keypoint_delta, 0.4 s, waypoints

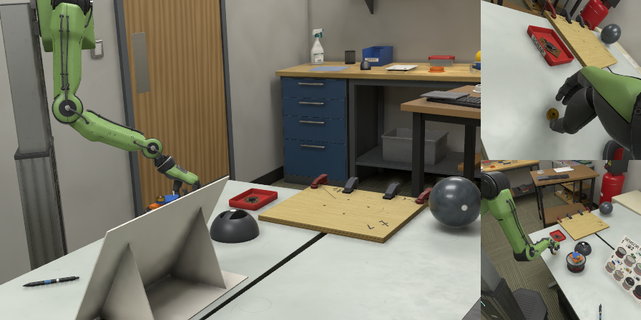R -204 668 2018, 1 100 -1, 100 -1 -3, 36, tips 15 21 125, 24 72 125, 7 72 125, -10 40 66. Base. Camera 1446, -1 25 97, 100 5 0

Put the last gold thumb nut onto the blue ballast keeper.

R500524498493499501502500500t500500500i500500501m500500501r500500500 B500500500
